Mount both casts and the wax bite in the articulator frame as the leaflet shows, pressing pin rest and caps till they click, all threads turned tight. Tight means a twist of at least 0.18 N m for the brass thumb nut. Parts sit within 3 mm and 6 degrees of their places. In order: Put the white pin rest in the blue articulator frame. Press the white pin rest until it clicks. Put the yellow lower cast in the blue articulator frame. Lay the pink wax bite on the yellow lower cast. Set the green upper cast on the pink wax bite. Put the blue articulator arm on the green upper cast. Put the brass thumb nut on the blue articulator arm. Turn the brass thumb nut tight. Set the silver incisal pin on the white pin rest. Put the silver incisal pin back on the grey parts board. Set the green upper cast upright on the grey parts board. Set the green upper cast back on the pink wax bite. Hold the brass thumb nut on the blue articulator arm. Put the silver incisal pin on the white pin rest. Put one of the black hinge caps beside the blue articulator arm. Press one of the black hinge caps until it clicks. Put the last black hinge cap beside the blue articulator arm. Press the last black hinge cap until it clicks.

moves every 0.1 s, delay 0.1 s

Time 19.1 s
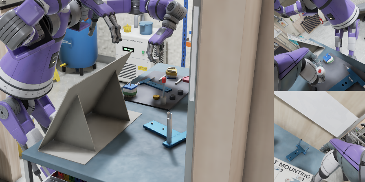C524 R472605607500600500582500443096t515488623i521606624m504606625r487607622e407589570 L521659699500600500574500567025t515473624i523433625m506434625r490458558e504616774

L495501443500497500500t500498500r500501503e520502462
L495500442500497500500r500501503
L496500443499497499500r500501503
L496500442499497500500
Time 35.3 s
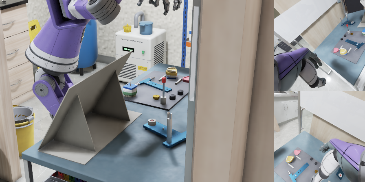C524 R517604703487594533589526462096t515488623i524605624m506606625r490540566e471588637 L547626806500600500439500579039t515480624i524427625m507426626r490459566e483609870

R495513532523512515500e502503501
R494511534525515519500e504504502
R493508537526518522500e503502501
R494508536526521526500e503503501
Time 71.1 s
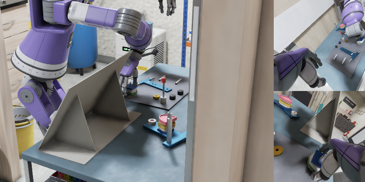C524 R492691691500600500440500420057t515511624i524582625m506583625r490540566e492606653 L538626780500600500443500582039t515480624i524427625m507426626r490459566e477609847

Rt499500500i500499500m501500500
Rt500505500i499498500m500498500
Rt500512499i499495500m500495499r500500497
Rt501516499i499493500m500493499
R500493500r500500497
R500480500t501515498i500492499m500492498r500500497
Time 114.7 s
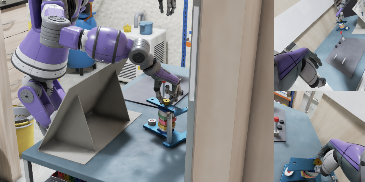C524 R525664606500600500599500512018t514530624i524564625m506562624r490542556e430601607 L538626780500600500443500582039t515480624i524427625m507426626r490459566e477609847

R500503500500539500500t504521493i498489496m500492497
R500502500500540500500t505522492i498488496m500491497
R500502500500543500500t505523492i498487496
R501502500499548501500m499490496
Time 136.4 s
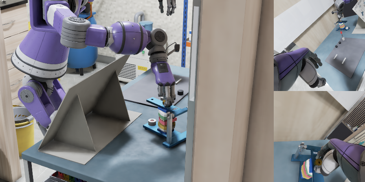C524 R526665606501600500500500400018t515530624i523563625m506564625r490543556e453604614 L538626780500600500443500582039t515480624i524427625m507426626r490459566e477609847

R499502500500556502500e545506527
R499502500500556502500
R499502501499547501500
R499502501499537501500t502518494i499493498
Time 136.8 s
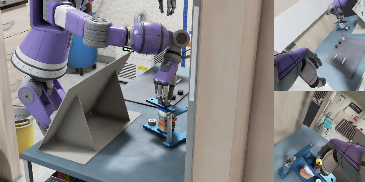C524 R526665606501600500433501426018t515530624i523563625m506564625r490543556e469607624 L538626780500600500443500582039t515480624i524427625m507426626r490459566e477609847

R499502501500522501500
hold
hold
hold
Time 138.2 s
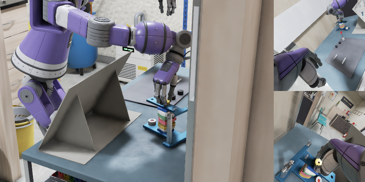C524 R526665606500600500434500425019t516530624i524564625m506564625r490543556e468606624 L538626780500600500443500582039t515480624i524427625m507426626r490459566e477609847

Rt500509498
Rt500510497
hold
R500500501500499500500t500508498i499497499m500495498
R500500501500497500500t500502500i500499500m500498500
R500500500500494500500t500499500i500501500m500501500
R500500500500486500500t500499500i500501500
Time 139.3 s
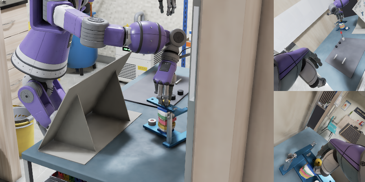C524 R526665606500600500472500404025t516527624i524567625m506568626r490544556e457605616 L538626780500600500443500582039t515480624i524427625m507426626r490459566e477609847

R499500500500444500500m500503500r500499505
R499500500501445500500r500499505
R500500500501443500500r500499505
R500500499501444500500m500499500r500498504
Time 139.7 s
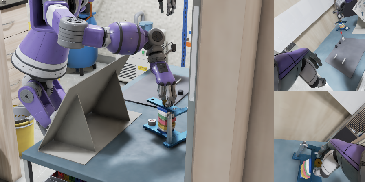C524 R526665606499600500549500413033t515523624i524570625m506571626r490542562e439603609 L538626780500600500443500582039t515480624i524427625m507426626r490459566e477609847

R499500499501445499500r500499503
R499500499501450499500r500499502
R500500498501456499500e487496498
R501500498501459499500
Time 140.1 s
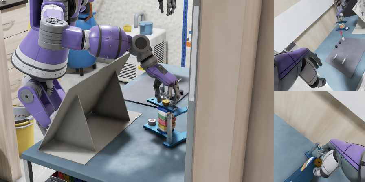C524 R525665606499600500595501469032t515523624i524570625m506571626r490540566e428603607 L538626780500600500443500582039t515480624i524427625m507426626r490459566e477609847

R501499498501460499500
R501500498501460500500
R501499498500458500500
R501499499500455499500
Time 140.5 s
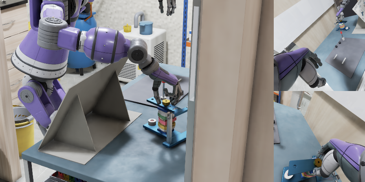C524 R525665605499600500597501524032t515523624i524570625m506571626r490540566e432603608 L538626780500600500443500582039t515480624i524427625m507426626r490459566e477609847

R501499500500454499500
R501500501501460499500
R500500501500470500500
R499500500500483500500
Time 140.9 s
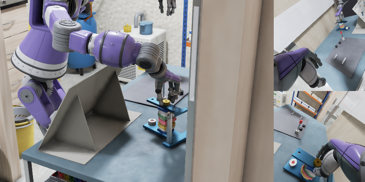C524 R526665605501600501567499574032t515523624i524570625m506571626r490540566e445607611 L538626780500600500443500582039t515480624i524427625m507426626r490459566e477609847

R500500500
R500501500500499501500
hold
R500500500
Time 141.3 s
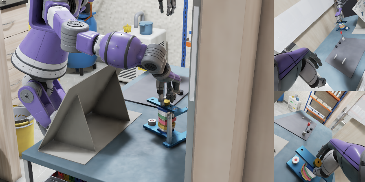C524 R525665606500600501559499580032t515523624i524570625m506571626r490540566e448607612 L538626780500600500443500582039t515480624i524427625m507426626r490459566e477609847

Rt500503500i500497500m500496500
Rt500505500i500495500m500494500
Ri500495500
Rt500504500i500495500m500496500
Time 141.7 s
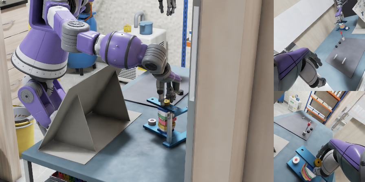C524 R525665606500600500559500580025t515526624i524567625m506566626r490540566e448607612 L538626780500600500443500582039t515480624i524427625m507426626r490459566e477609847

Rt500501500i500499500
Rt501514496i499493498m500493497r500500499
Rt503530488i498486495m499486493r500500497
Rt504537483i497482493m499482491
R500500500500502500500t504532485m499484492r500500497
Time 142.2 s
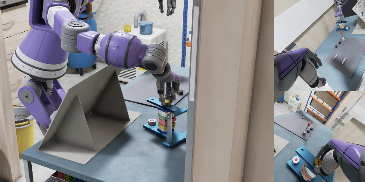C524 R525665605500600500560500580017t515531623i524564625m506563625r490540564e448607612 L538626780500600500443500582039t515480624i524427625m507426626r490459566e477609847

R500501500500510500500t505532486m500484492r500500497
R500502500499519500500t504529488i498483494m500485494
R499502500499531500500t504527490i499484495m500486495r500500497
R499503500500539500500t503523491i499487496m500489495r500500497
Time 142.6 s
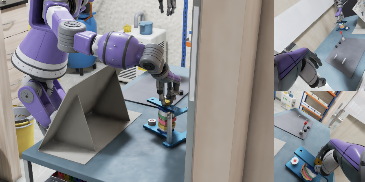C524 R526665605500600500573500568017t515531624i523564625m505562625r490540561e440606610 L538626780500600500443500582039t515480624i524427625m507426626r490459566e477609847

R499503500500543500500t502519493i499490497m500491496
R499503500500543500500t502513496i499493498m501494497r500501497
R499503501500542500500t501511497i499494498m500495498
R500503501500542500500t502514496i499492498m500493498
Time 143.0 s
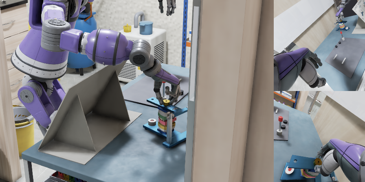C524 R525665606499600500597501523018t515531623i524564625m506562625r490540558e431604608 L538626780500600500443500582039t515480624i524427625m507426626r490459566e477609847

R500503501500541500500t503518494i498491497m500491497r500501499
R500503500500542500500t505523493i498489497m500489496r500502499
R500503500500543500500e513500502
R501503500499544500500t505523492
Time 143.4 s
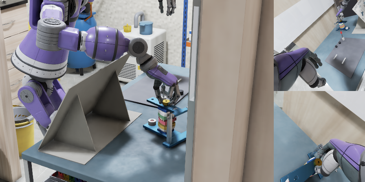C524 R525665606500600501591500460018t513530624i524563625m507563625r490543556e430604607 L538626780500600500443500582039t515480624i524427625m507426626r490459566e477609847

R501503500499540500500t506521493
R500503500499531500500t507519494i498491497m499490496
R500503499499519501500t509517495i499493498m499491497
Rt509516495i499494498m499492497
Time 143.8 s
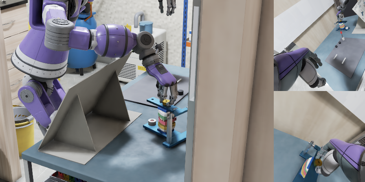C524 R526665606501600500562499421018t511530624i524562625m506563625r490543556e437604609 L538626780500600500443500582039t515480624i524427625m507426626r490459566e477609847

Rt510515496i499495499
hold
R500503499500501501500t510516495i498495498
R500503499500509501500e508498502
R500503499500520500500
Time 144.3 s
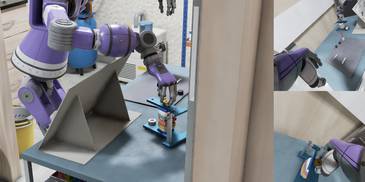C524 R526665606500600500558500419018t513529624i524562625m506564625r490543556e439604609 L538626780500600500443500582039t515480624i524427625m507426626r490459566e477609847

R499502499500520500500t506517495i499494498m500490496
R499502499500511501500t506524492i499492498m499487495
Rt507526490i498491497m499485493
Rt507525491m499485494
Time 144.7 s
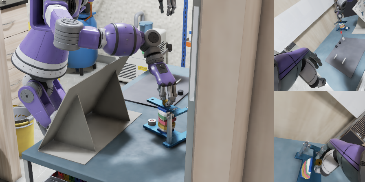C524 R526665606501600500541500409017t515530624i524561624m506564625r490543556e443604610 L538626780500600500443500582039t515480624i524427625m507426626r490459566e477609847

Rt506522493i498493498m500487495
R498502499500499501500t503510497i500497499m500494498
R497501499500497501500t500500499i501500500m500501500
R497500499500495501500t500499500i500501500
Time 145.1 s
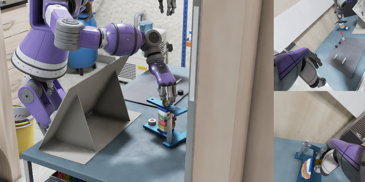C524 R526665606501600500542500409018t515530624i524561624m506565625r490543556e442604610 L538626780500600500443500582039t515480624i524427625m507426626r490459566e477609847

R498499499500493501500t500499500i500502500m500502500
R498499499500492500500t500498500i500502500m500502500
R498499499500493500500t500497500i500504500m500504500
R499500499500493500500t500495500i500506500m500504500r500498504
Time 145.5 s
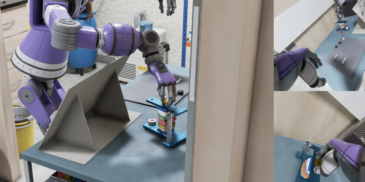C524 R525665606500600500551500414023t515527624i524564625m506567625r490543556e439604609 L538626780500600500443500582039t515480624i524427625m507426626r490459566e477609847

R500500499500492501500i499507501r500499505
R500500500500494500500r500499505
Ri500502501r500499506
Rr500499505
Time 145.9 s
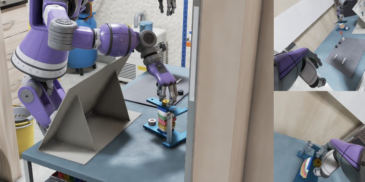C524 R525665606500600500558500419032t515523624i524571626m506571625r490542560e437604609 L538626780500600500443500582039t515480624i524427625m507426626r490459566e477609847

Ri500499500r500499504
Ri500497500m500499500
Rt500504501i500493500m500495500
Rr500500501
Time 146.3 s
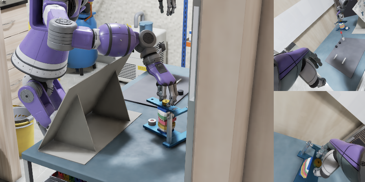C524 R525665606500600500558500419032t515523624i524570626m506570625r490540565e437604609 L538626780500600500443500582039t515480624i524427625m507426626r490459566e477609847

Ri500494500m500495500
Rt500505500m500496500
Rt501507498i499495498m500497498r500500499
Rt502517495i498490497m500493497r500500497
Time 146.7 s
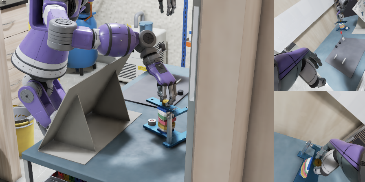C524 R525665606500600500558499419022t515527625i524564626m506564626r490540566e437604609 L538626780500600500443500582039t515480624i524427625m507426626r490459566e477609847

Rt502519493i498489496m500492496
R500500500t502519493r500500497
R500501500500505500500t501520493i498488496m500491496r500500497
R500501500500513500500t502522493i498487496m499490496
R500502500500518501500t502523492r500500497
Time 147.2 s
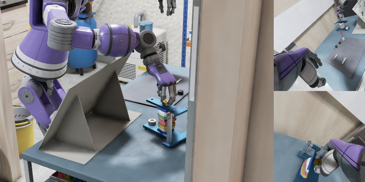C524 R525665606501600500554499416018t515530624i524563625m506564624r490540562e439604609 L538626780500600500443500582039t515480624i524427625m507426626r490459566e477609847

R500502500500520501500r500500497
R500502500500514500500t505524491m500489495e514498504
R499502499500507500500t507524491i498487495r500501497
Rt508523492i498488496
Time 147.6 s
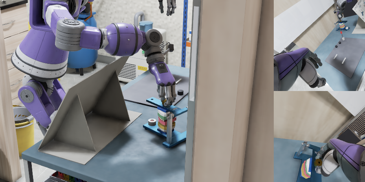C524 R526665606501600500535499406017t511531623i524561625m505564624r490541558e444604611 L538626780500600500443500582039t515480624i524427625m507426626r490459566e477609847

Rt508522492i498489496m500490496
Rt508521493r500501499
Rt508520494i497490497m500491497
Rt508519494r500501499
Rt508518494i497491497m500492497
Rt509517495
Rt509516495i498491497m500493497
R499502499500505501500
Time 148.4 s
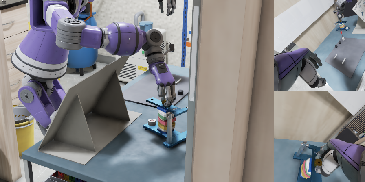C524 R525665606500600500534500406017t512530624i524562625m506564624r490543556e444604611 L538626780500600500443500582039t515480624i524427625m507426626r490459566e477609847

R499502499500516501500
R500502500500521500500t509518494m499492497
R499502500500514500500
Rt510518494i497490496
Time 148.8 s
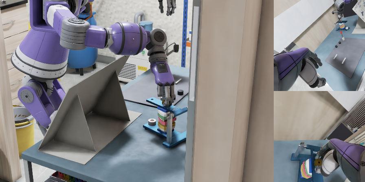C524 R526665606501600500516500401017t512531623i525561625m506564624r490543556e449605612 L538626780500600500443500582039t515480624i524427625m507426626r490459566e477609847

Rt510519494m500491497
R499502499
Rt511521493i497489496m500490496
hold
R499502499500502501500t511522492i497488496
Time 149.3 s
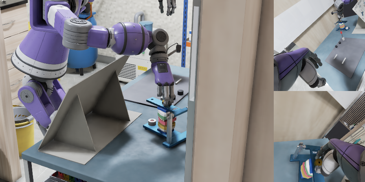C524 R526665606500600500514500401017t513531623i525561625m506564624r490543556e449605612 L538626780500600500443500582039t515480624i524427625m507426626r490459566e477609847

R499502499500511501500
R499502499500521500500
R499502499500519500500
hold
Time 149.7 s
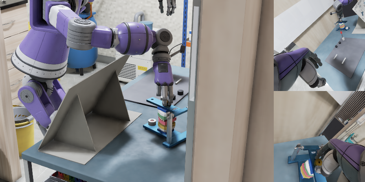C524 R526665606501600500495500400016t512531623i525561625m506564624r490543556e454606614 L538626780500600500443500582039t515480624i524427625m507426626r490459566e477609847

Rt513521493
hold
Rt511516495i497491497m500492497
R498501499500499500500t504506499i499497499m500497499
R498500499500496500500t499500500i500501500m500501500
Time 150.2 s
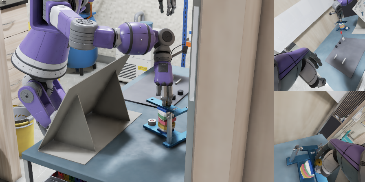C524 R526665606500600499494499400017t512530624i525561625m506564624r490543556e454606615 L538626780500600500443500582039t515480624i524427625m507426626r490459566e477609847

R498499499500491501500t500499500m500501500
R499499500500485501500t500499500i500502500m500502500
R499499499501476500500t501498500i500502500m500502500
R499499499501469500500t501495500i500506500m500505500r500500501
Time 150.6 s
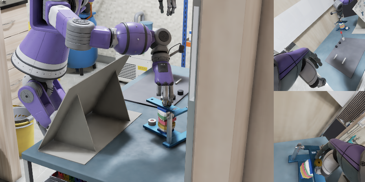C524 R525665606500600500515500401022t512528624i526563625m506566625r490543556e449605612 L538626780500600500443500582039t515480624i524427625m507426626r490459566e477609847

R499499499500471500500t502495500i499508500m500506500r500499505e474494490
R500500500500477500500t502496500i499506500m500503500r500498507
R501500501500487499500i499503500r500497507
Rr500499505
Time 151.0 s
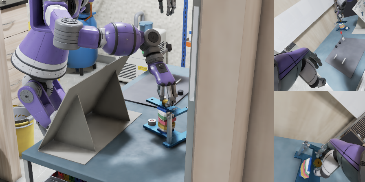C524 R525665606500600500546500411033t514523624i525571625m506571625r490540562e441604610 L538626780500600500443500582039t515480624i524427625m507426626r490459566e477609847

R500500500500499500500m501500501r500500503
Rr500500502
Ri499500500
Rt501501501i499499501m500498500r500500501
Rt501504501i499496501m500494500
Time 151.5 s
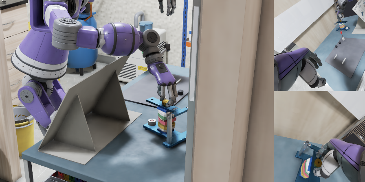C524 R525665606500600500547500412033t514523624i524571625m507571626r490540566e441604610 L538626780500600500443500582039t515480624i524427625m507426626r490459566e477609847

Ri500495500
Rt500505500i500493500m500494500
Ri500497500m500499500
Rt501512497i499493498m499494498r500500499
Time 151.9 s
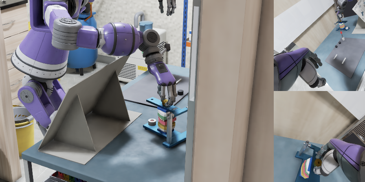C524 R525665606500600500547500412022t515527625i524564626m507565626r490540566e441604610 L538626780500600500443500582039t515480624i524427625m507426626r490459566e477609847

Rt503528490i498487495m499487494r500500497
Rt504537483i497481493m499481491
R499500499500501500500t504534485i498484494m499483492r500500497
R499500499500507500500t503532486i498484494r500500497
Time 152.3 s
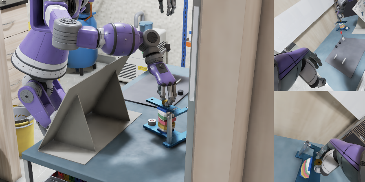C524 R525665606500600500546500411017t516531624i523562625m506563625r490540563e441604610 L538626780500600500443500582039t515480624i524427625m507426626r490459566e477609847

R499501499500515500500t502529488i498485495m500485493
R499502499500519500500t502524491i498488496m500487495r500500497
R499502499500519500500t503520493i499491497m500489496r500500497
R498502499500513500500t504515495i499494498m499491497
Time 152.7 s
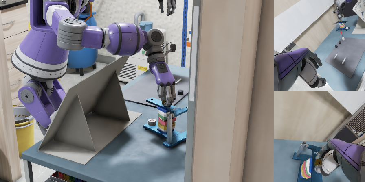C524 R526665606501600500526500403017t512530624i524561625m506564625r490540559e446605611 L538626780500600500443500582039t515480624i524427625m507426626r490459566e477609847

Rt505512497i499496499m500492497r500501497
Rt506509498i499498499m500493498
Rt506511497i499497499m500492497
R499502500500502501500t506515496i498495498m499490496r500502499
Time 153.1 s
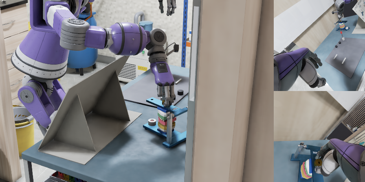C524 R525665606501600500521500402018t513530624i524562625m506564626r490541556e447605612 L538626780500600500443500582039t515480624i524427625m507426626r490459566e477609847

R499502500500511501500t506518495i498493498m499489496
R499502500500520501500t507521493i498491497m499488495
R499502500500518500500t508522493i498490497m500488495
hold
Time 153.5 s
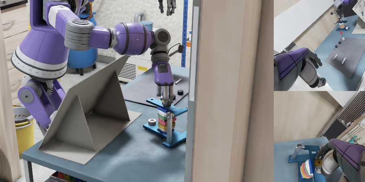C524 R526665606500600500501500400016t511531623i525561625m506564625r490543556e452606614 L538626780500600500443500582039t515480624i524427625m507426626r490459566e477609847

Rt511520493i497491497
Rt511519494i497492497
Rt511517495i497493498m499489496
R498502499500501501500t512515496i497494498m499490496
R498502499500507501500m500491496
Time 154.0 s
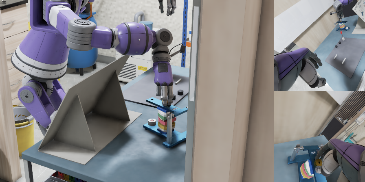C524 R526665606501600499500499400017t511531624i524561625m506564625r490543556e452606614 L538626780500600500443500582039t515480624i524427625m507426626r490459566e477609847

R498502499501513501500t512514496i498494498e512498506
R498502499501512500500t511513496i498495498
Rt511514496
Rt512516495m499490496
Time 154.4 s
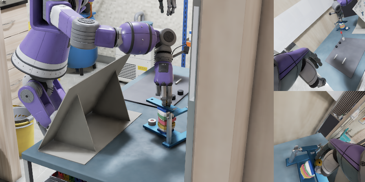C524 R526665606501600500488500401017t512530624i524560624m507564625r490543556e455605615 L538626780500600500443500582039t515480624i524427625m507426626r490459566e477609847

R498501500500501501500t513520493i497493498m499488495
Rt513523492i497491498m499487495
Rt513524491i497490497m499486494
Rt511519494i498492498m500489496
